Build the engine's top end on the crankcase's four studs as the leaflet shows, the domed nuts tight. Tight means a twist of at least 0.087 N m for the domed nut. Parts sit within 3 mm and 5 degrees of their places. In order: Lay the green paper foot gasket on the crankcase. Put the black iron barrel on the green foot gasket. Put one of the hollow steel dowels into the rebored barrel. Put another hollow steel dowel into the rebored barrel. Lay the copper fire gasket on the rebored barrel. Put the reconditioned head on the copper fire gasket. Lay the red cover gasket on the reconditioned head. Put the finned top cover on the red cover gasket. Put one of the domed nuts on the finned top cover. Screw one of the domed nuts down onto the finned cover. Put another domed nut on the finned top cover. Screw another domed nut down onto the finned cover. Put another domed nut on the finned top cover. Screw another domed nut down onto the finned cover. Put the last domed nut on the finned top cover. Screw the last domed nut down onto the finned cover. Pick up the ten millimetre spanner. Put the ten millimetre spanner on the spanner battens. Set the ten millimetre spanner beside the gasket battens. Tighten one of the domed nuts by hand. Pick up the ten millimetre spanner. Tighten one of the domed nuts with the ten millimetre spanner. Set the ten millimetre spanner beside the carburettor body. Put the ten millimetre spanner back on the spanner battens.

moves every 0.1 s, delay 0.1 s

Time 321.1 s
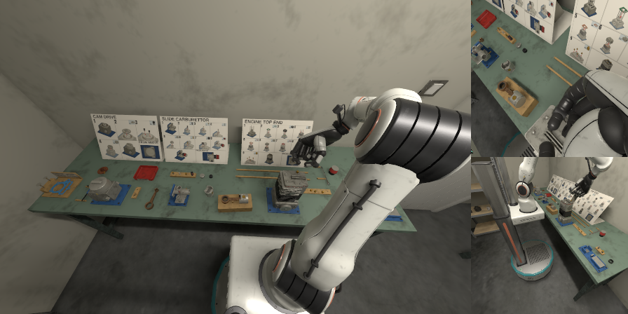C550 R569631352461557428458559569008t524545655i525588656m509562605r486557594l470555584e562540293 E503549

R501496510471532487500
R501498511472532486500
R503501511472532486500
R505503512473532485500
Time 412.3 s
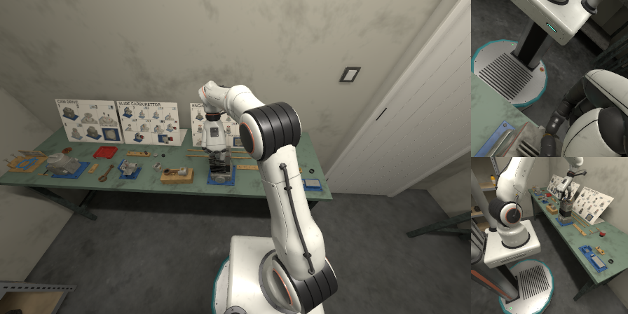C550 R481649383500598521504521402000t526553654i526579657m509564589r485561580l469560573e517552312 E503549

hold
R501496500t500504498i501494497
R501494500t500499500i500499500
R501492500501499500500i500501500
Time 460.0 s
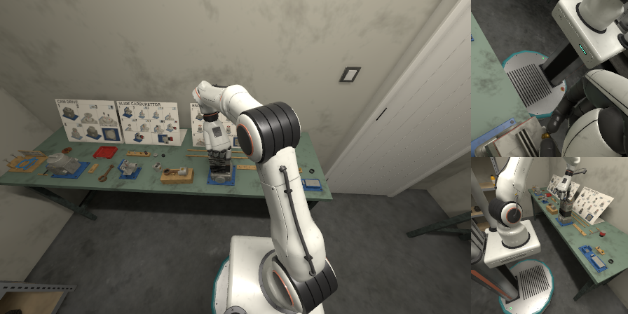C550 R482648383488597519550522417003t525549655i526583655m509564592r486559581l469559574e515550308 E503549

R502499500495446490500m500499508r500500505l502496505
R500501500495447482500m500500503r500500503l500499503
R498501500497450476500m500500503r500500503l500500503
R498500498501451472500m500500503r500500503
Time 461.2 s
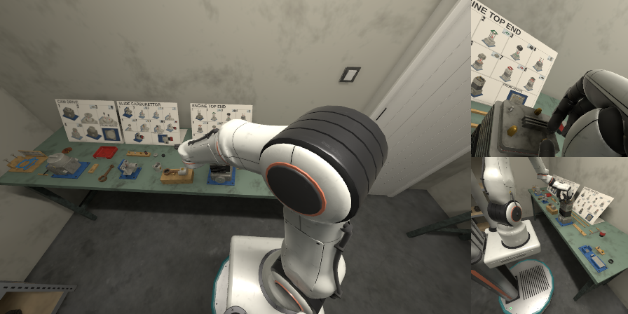C550 R484647384512595527536470588005t525548655i525586657m509562605r486557594l470555585e525533276 E503549

R502506498500469502500
R503504497500482502500
R502503497500494501500
hold
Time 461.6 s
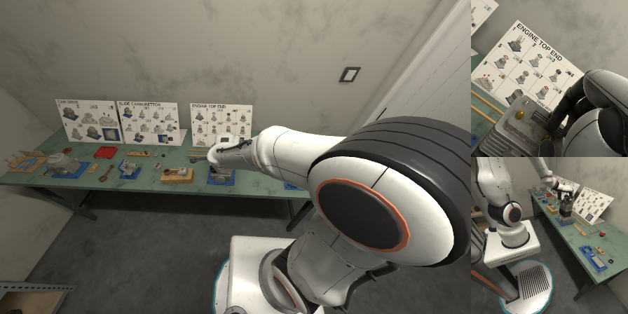C550 R483649385499595530497470595005t525548655i525586656m509561605r486557594l470555585e534531269 E503549

hold
hold
hold
hold
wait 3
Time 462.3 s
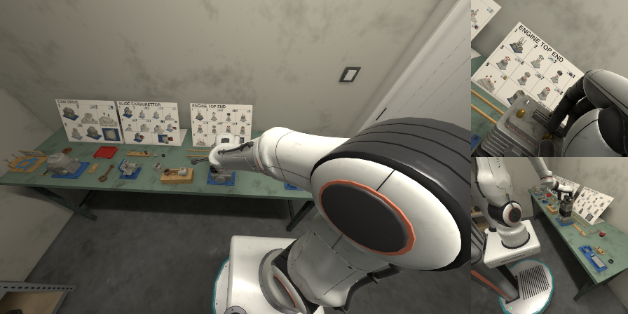C550 R483649384499595531497469595005t525548655i525586656m509561605r486557594l470555585e535531269 E503549

hold
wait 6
R500502500t500501500
R500503501t499505500i500496501
hold
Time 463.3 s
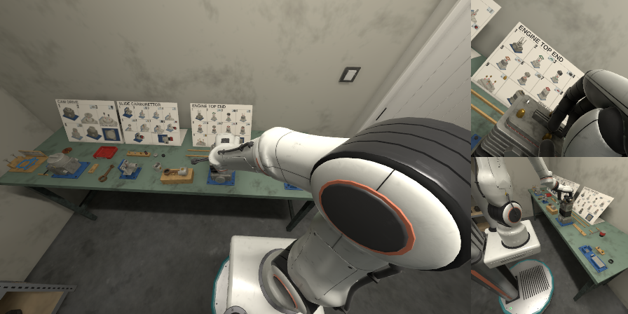C550 R483649384499595531497469595005t525548655i526586656m509561605r486557594l470555585e535531269 E503549

Rt500504500i500496501
R500503500499501500500t500503500i500495500
R500502501500503500500t500503500i500495500
R499501501500514500500t500503500i500494500
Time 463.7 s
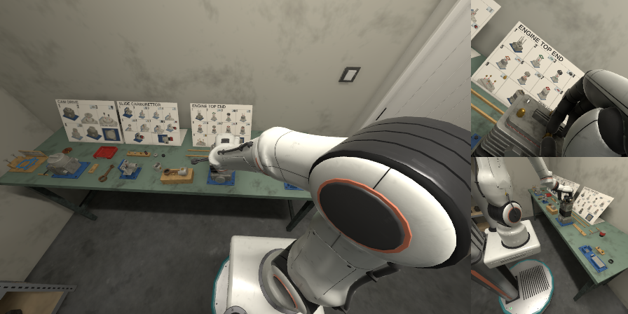C550 R483650384499595530498470595000t524553655i526581657m510561605r486557594l470555585e534531269 E503549

R498502501500527500500t500498500i501494500
R497503500500535499500t501505497i501495497m499500498r500500499l501500499
R497503500499539499500t502511495i502492494m499499495r500500496l501500496
R497503500499541499500t503516494i502490493
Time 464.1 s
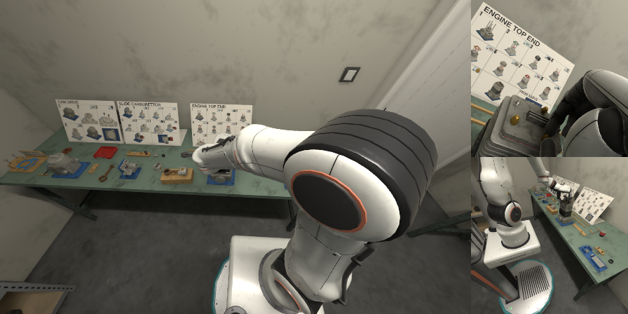C550 R484649384508595530530469590000t523551655i527575657m509562606r486557594l470555585e527533275 E503549

R497502500499542499500m500500495r500500496l501501496
R498502501497543501500t503513495m500500495r500500496l501501496
R499503502495543506500r500500496
R500503502495540511500i502488493m500500496r500501496l500501497
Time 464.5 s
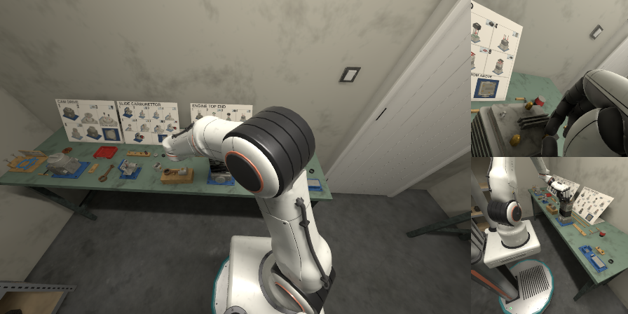C550 R484649383523596517578471556000t523554654i527577657m509562599r486557589l471556579e510542290 E503549

R501504501495537515500m500500496r499501496l500501497
R501504501496527513500
R501504501498512507500m500500496r499501496l500501497
Rm500501496l500501497
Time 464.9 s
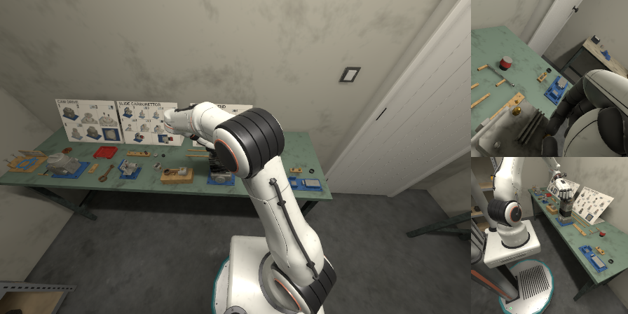C550 R483650382510600502599490509000t523554654i526577657m509562594r486558584l470557576e506549301 E503549

R500504500
Rt503511496i502488494r500501498l500501499
Rt501505498i501494497r500501500
Rt500499500i500499500m500499501r500500501l500500501
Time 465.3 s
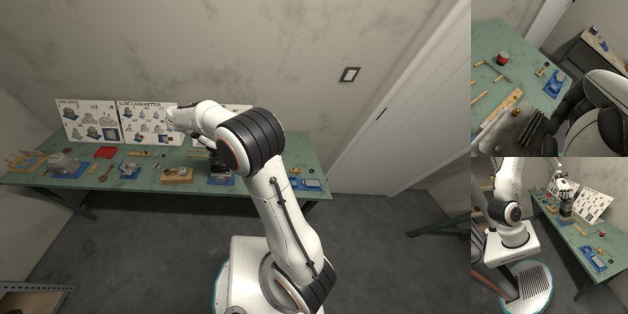C550 R483650383508600501599492507000t522554654i526578657m509563590r486559581l469558573e506549301 E503549

Ri500501500
Rt501498500i500501500
Rt501498500i500502500m500500501
Rt501495500i499505500m500500505r500499503l502498503
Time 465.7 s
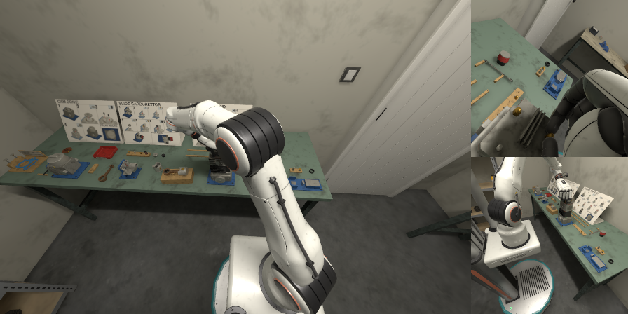C550 R483651383508600501599492507000t522552654i526580657m509562591r486558582l468558574e506549301 E503549

Rt501493501i499507500m500500509r500499507l501498506
Rt501494501m500500509r500499508l502498508
Rm500500508r500500507l501499507
Rt501498501m500500506r500500505
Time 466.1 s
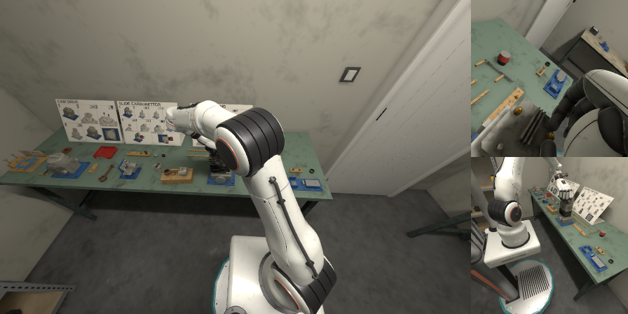C550 R483651383508600501599492507006t523547653i525587656m509561599r486557588l469556580e506549301 E503549

R502497499l501500502
R502490499t501500501l501500501
R502489499
hold
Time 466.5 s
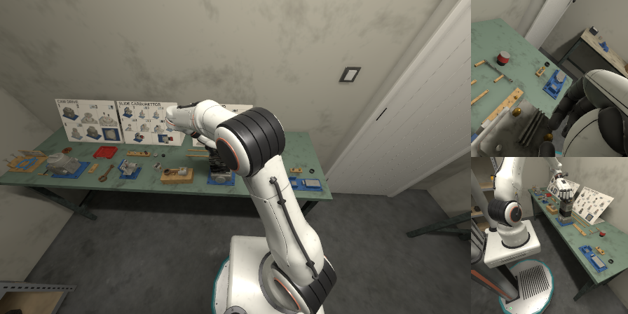C550 R483649382508600501599492507008t524545654i525588657m509561605r486557593l470556584e507549301 E503549

hold
R500497500
R501488502500499500500
R502479507500495500500
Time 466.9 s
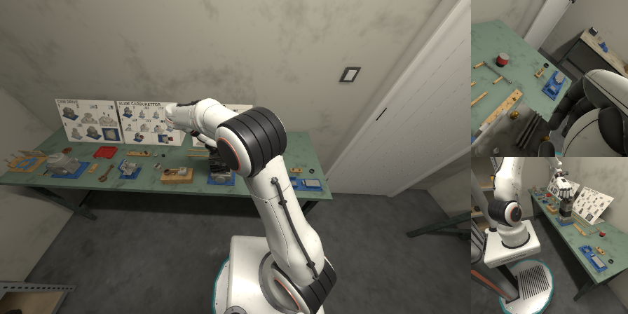C550 R483647383508600501599492507008t525545655i525588657m509561605r486557593l470555584e507549301 E503549

R503479524500485500500
R505486541500475500500
R508496551500468501500
R511502552500466501500
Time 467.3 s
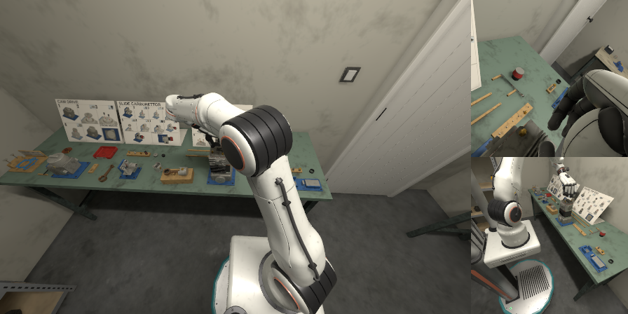C550 R484640393508600502596492528008t525545655i525588657m509561605r486557593l470555584e509547300 E503549

R514506551501465501500
R516509549502464502500
R519511544502464502500
R521513538502464502500
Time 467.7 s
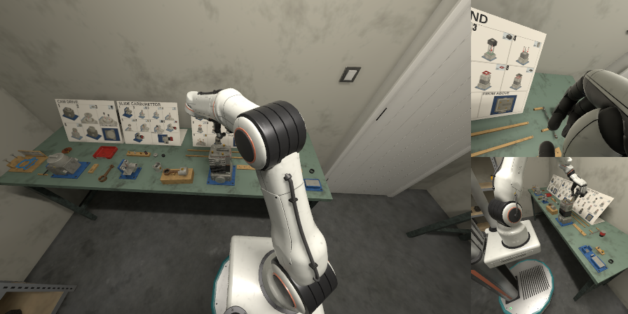C550 R489643416506600503569494572008t525545655i525588657m509561605r486557593l470555584e516546303 E503549

R523516531502464502500
R525517525502466503500
R523515516503472503500
R520512510503477503500
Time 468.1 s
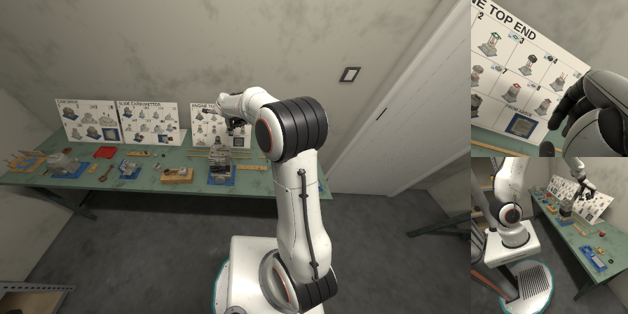C550 R497650430503600504522495597008t525545655i525588657m509561605r486557593l470555584e525545305 E503549

R516509505502482502500
R514508503501486501500
R512507501501489501500
R511507500501490502500
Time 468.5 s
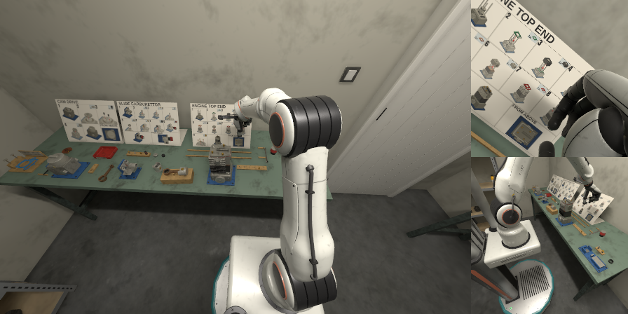C550 R504655434501600506493494600008t525545655i525588657m509561605r486557593l470555584e531546308 E503549

R510507499501490502500
R509507498500491501500
R509507498500491501500
R509507498500491501500
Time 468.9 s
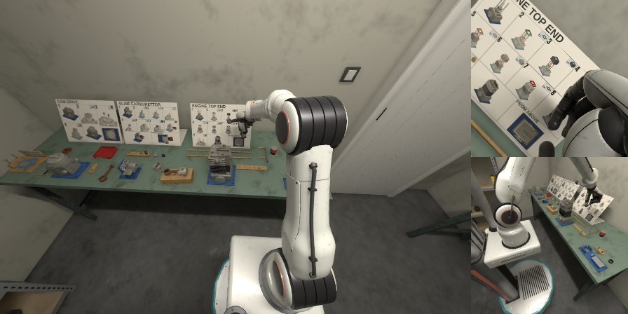C550 R508658434499600506478494597008t525545655i525588657m509561605r486557593l470555584e534546309 E503549

R511508496500490501500
R511509495500488501500
R513511494500486501500
R514513493500484501500
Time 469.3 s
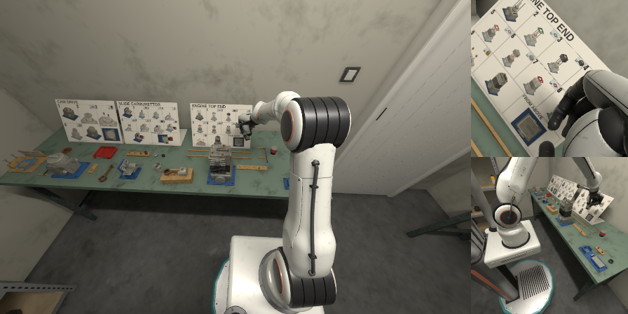C550 R512662433498600506463493593008t525545655i525588657m509561605r486557593l470555584e537548312 E503549

R517516489500482501500
R521520485499478501500
R524525479499474501500
R526530474500470501500
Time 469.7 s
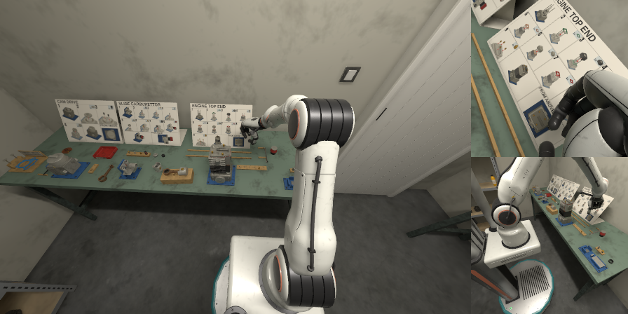C550 R519669429497600505439494579008t525545655i525588657m509561605r486557593l470555584e543551316 E503549

R526534469499469501500
R526537466498469501500
R523538467498471501500
R520539469498474501500
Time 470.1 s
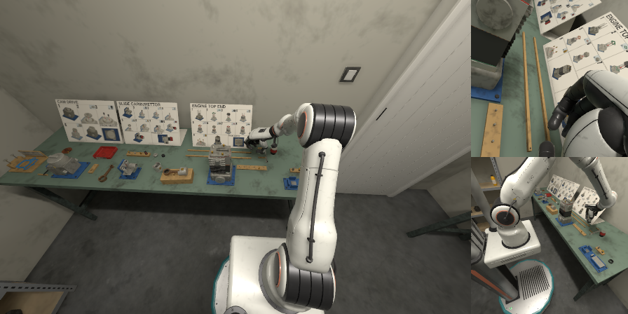C550 R529683418495600504411493545008t525545655i525588657m509561605r486557593l470555584e552559323 E503549

R514532475498481500500
R509525482498487500500
R505513490499493499500
hold
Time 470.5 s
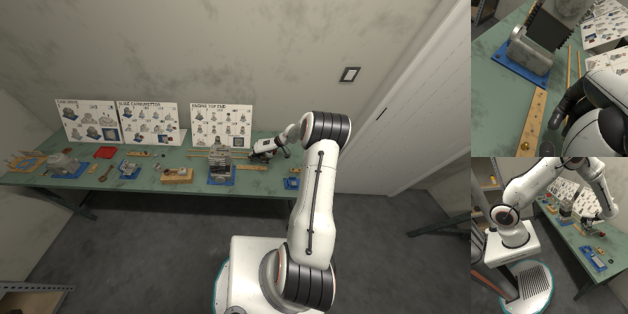C550 R536697408493600502402493516008t525545655i525588657m509561605r486557593l470555584e557568330 E503549

hold
R500499499499500500500
hold
hold
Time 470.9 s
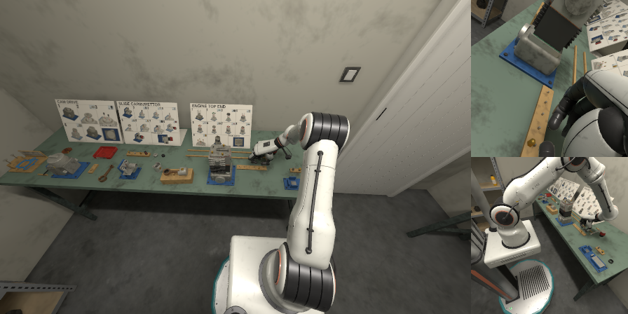C550 R536698407494600501401494514008t525545655i525588657m509561605r486557593l470555584e557569330 E503549

hold
hold
hold
R499500499
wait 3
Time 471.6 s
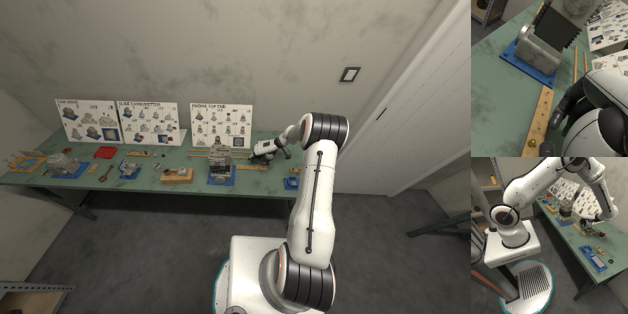C550 R536699407494600501401494514008t525545655i525588657m509561605r486557593l470555584e557569330 E503549

R501505494500501500500t500501500i500499500
R502510489t500503499i500497499m500501499r499500499l500500499
R502512491500501500500t500501500i500499500m500501501r499500500l500500501
R501511496t500503499i500497499m500500499r500500499l500500499
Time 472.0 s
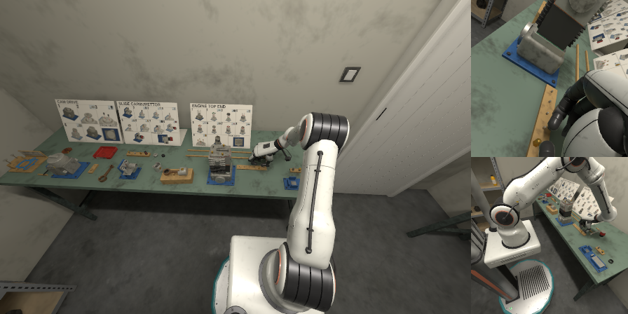C550 R536701405494600501401494515007t525546654i525587656m509561605r486557593l470555584e558569330 E503549

R500510499t500500501i500500501m499500501r500500501l500500501
R499508499t500501500i500498500r501500500l501500500
R500504499t500499501i500501501r500500501
R500501499m500500501
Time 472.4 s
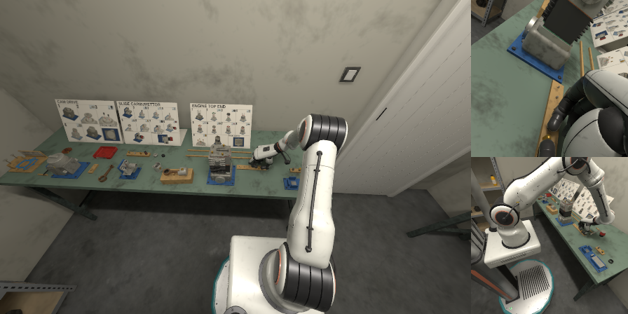C550 R537706404494600501401494516005t525548655i525586657m509562605r486557593l470555584e558571332 E503549

hold
hold
Rt500505500i501495500
R501500499
Ri500494500
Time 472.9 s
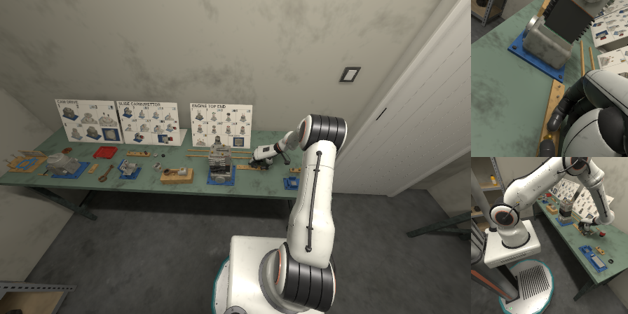C550 R537706404494600501401494516002t525550655i526584657m509561605r486557594l470556584e558572332 E503549

Rt500503500i500494500
Rt500503500i500495500
Rt500499499i500499499
Rt500502498i500497498m500500497r500501497l500500498
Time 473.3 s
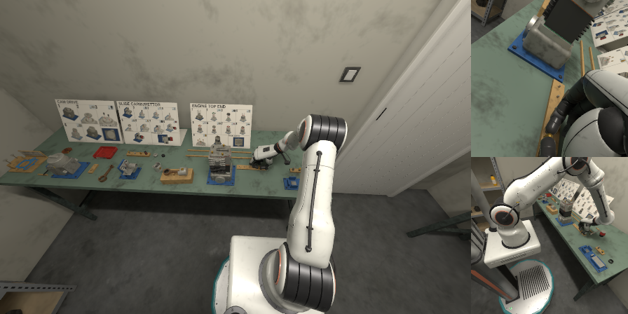C550 R537706404494600501401494516000t525552655i526580658m509561605r486557594l470556584e558572332 E503549

Rm500499495r500500496l500500496
Rt501504498i501496498r500500496l501500496
Rm500500495r500500496l501501496
Rm500500495r500500496l501501496
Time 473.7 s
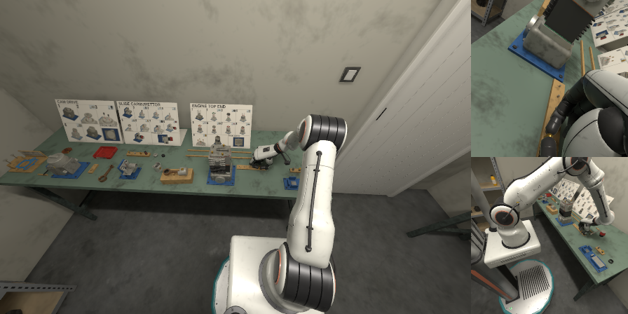C550 R537706404494600501401494516000t525552654i526579656m509561601r486557590l470556581e558572332 E503549

Rt500504499r500500496
Rm500500496r500501496l500501497
hold
Rm500501497r499501497l500501498
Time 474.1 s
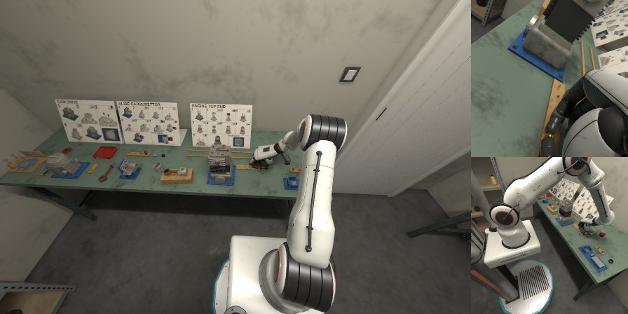C550 R537706404494600501401494516000t524553654i526579656m509561595r486558585l470557576e558572332 E503549

R500497500
R500494500m500502498r499502498l500501498
R500491499
R500491499
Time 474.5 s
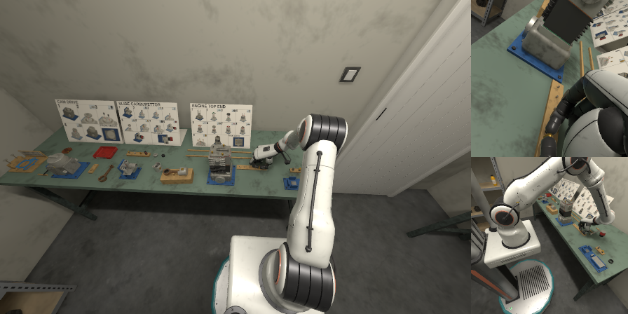C550 R537705404494600501401494516000t524553654i526579656m509563592r486559582l469558574e558571332 E503549

R500493499
R500496499
hold
hold
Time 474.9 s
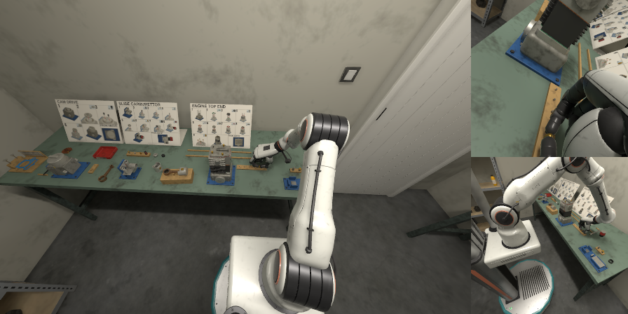C550 R537703404494600501401494516000t524553654i526579656m509563592r486560582l469559574e558570331 E503549

R500487499
R498474497500499500500
R492464488500496500500
R484460477500493500500
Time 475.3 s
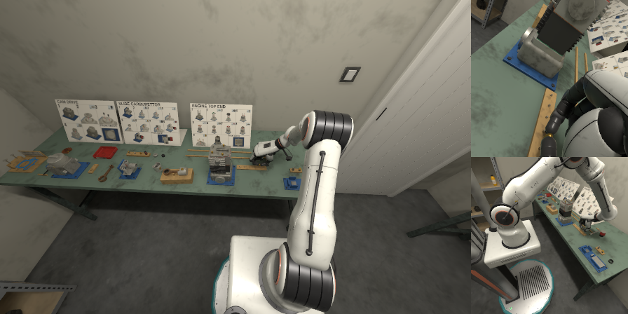C550 R536696403494600501401494514000t524553654i526579656m509563592r486560582l469559574e557566328 E503549

R478459471500490500500
R475461467499488500500
R473463466498487500500
R472462466498486500500
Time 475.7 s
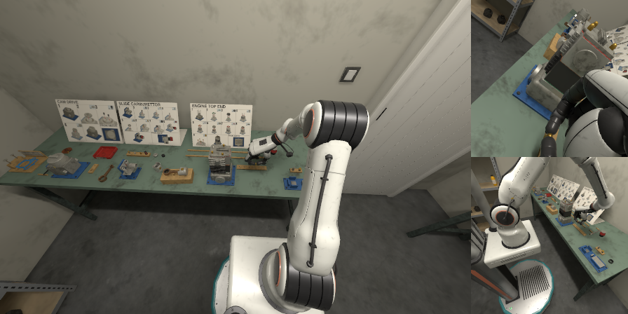C550 R527679390494600501400494499000t524553654i526579656m509563592r486560582l469559574e552553317 E503549

R471462467498485501500
R469461470498484501500
R467461476498483500500
R463461481498482500500
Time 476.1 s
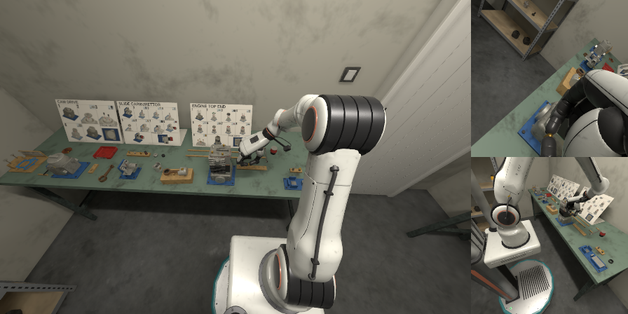C550 R514662377495600500403495477000t524553654i526579656m509563592r486560582l469559574e545543305 E503549

R459462490498481501500
R457465498498481501500
R454469507498481500500
R452473512498481500500
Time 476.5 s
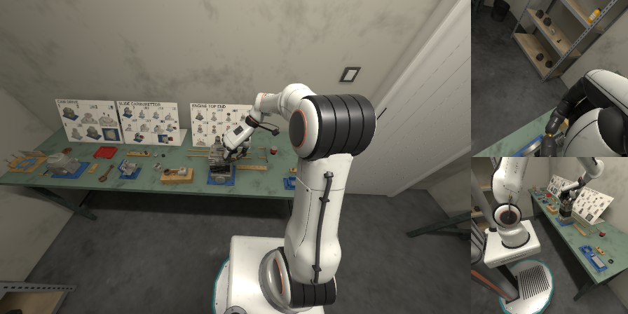C550 R496646374495600498413495451000t524553654i526579656m509563592r486560582l469559574e538541302 E503549

R452479516499483501500
R454484517499485501500
R462491514499488501500
R473498509500492501500
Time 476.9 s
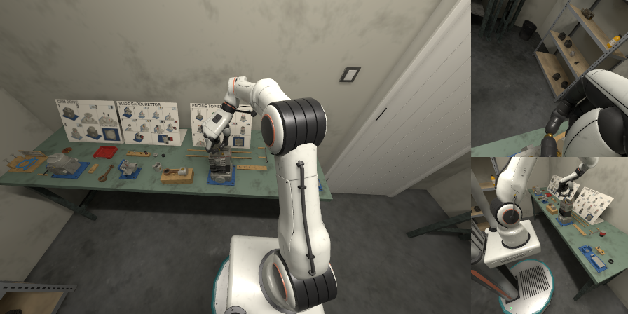C550 R476638380496600496428494431000t524553654i526579656m509563592r486560582l469559574e528549312 E503549

R486500504500496501500
Rt502503499i500497499m500500499r500501499
hold
hold
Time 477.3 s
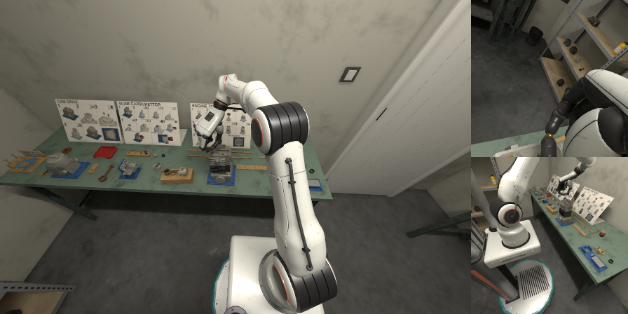C550 R471638382496600495432494427000t525553654i526579657m509563592r486560581l469559574e523554317 E503549

hold
hold
R501499500
hold
hold
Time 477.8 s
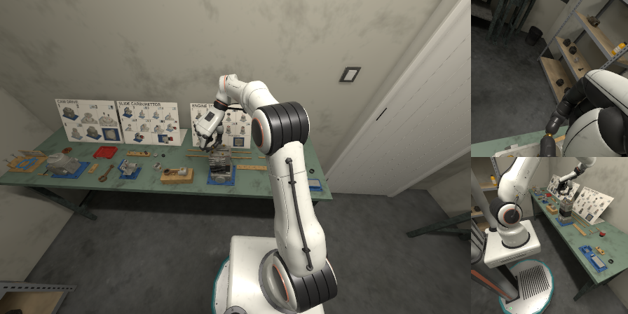C550 R471638382496600495432494427000t526552654i526579657m509563591r486560581l469559574e523554317 E503549

hold
B504501500
B516502501
R501499500 B531504503
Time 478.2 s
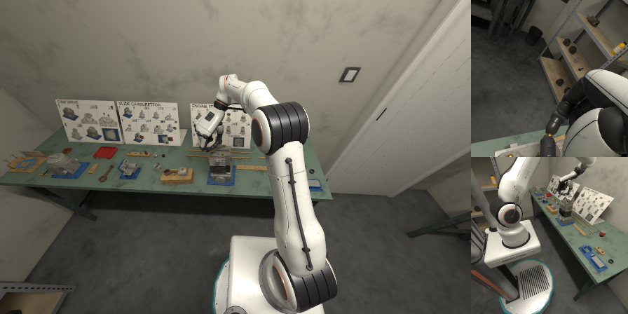C550 R471638383496600496432494427000t526552654i526579657m509563591r486560581l469559574e523554317 E503549

B539505504
B535505503
B521503501
hold
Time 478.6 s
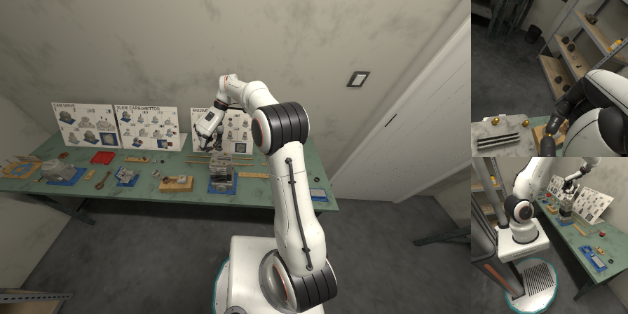C550 R471638382496600495432493427000t526552654i526579657m509563591r486560581l469559574e524554314 E503549

hold
hold
hold
hold
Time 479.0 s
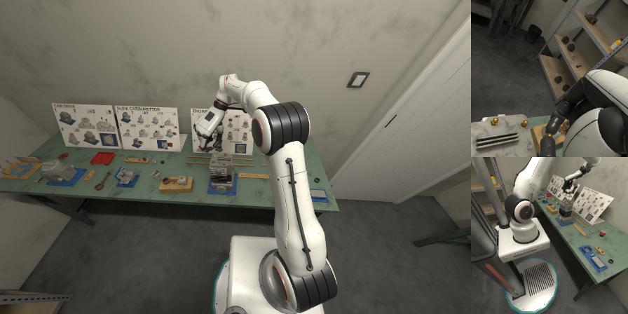C550 R471638382496600495432494427000t526552654i526579657m509563591r486560581l469559574e523554317 E503549

hold
hold
R502507498
R502514497
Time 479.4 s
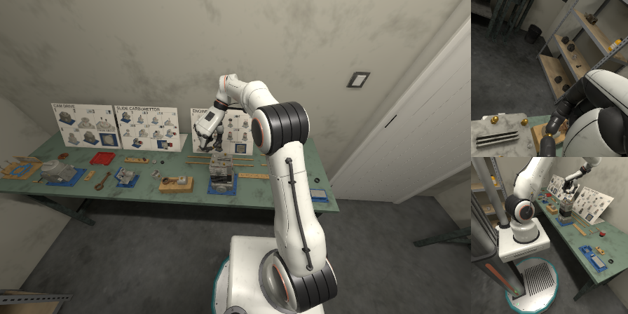C550 R471638382496600495432494427000t526552654i526579657m509563591r486560581l469559574e523554317 E503549

R502517497
R502514497
R502508498t500503498
hold
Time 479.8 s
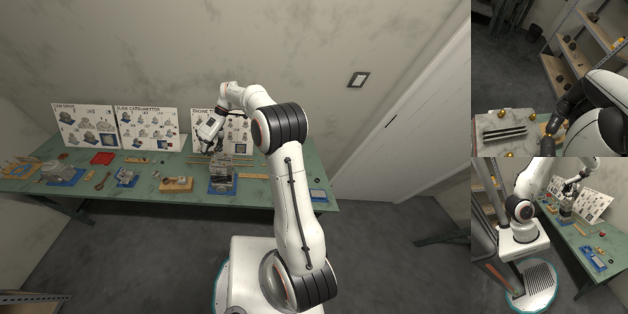C550 R471645381496600495432494427000t526552654i526579657m509563591r486560581l469559574e523555318 E503549

hold
hold
hold
R501503498
R501506497
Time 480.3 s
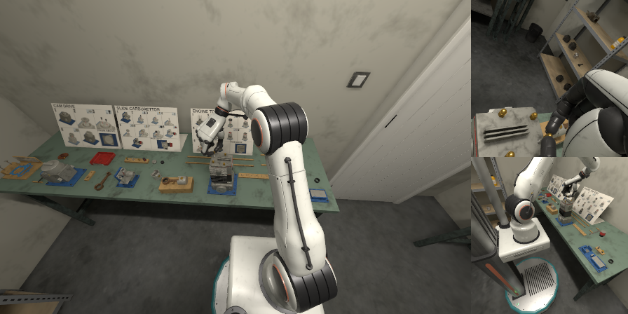C550 R471645382496600495432494427000t525552654i526579657m509563591r486560581l469559574e523555318 E503549

R501506497501499500500
R501504499
R501502499
R501502499
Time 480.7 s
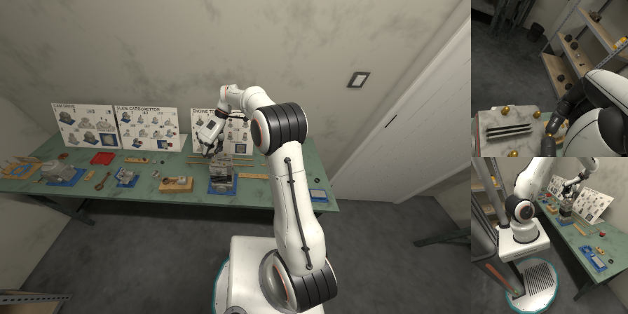C550 R471648381496600496432494427000t525552654i526579657m509563591r486560581l469559574e523555318 E503549

R501502499
R501503499
hold
hold
